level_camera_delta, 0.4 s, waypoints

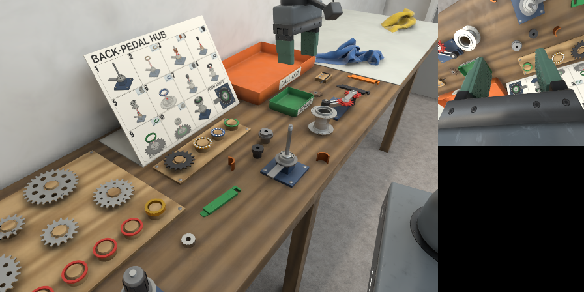R 169 271 710, 10 99 -12, -78 0 -63, 65. Camera 548, -1 59 81, 100 2 0

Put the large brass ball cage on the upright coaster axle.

R426561502477567491500
